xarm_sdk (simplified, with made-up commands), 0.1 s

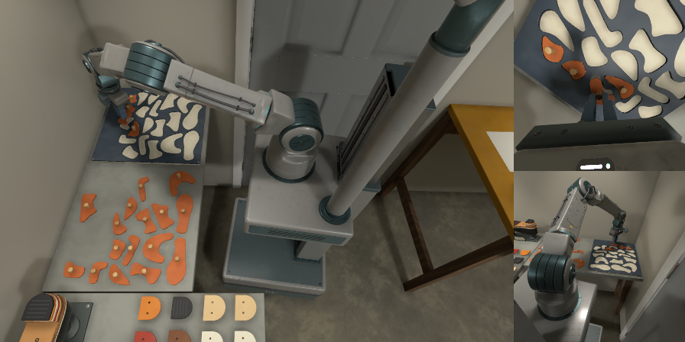R 662 -165 858, 0 0 -100, -82 57 0, 11. Base. Camera 159 539 1687, -1 -55 -84, -99 -11 8
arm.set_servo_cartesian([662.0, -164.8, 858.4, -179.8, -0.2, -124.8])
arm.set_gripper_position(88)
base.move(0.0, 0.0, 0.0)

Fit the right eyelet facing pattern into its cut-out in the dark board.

arm.set_servo_cartesian([661.9, -165.8, 852.2, -179.8, -0.2, -124.7])
arm.set_gripper_position(0)
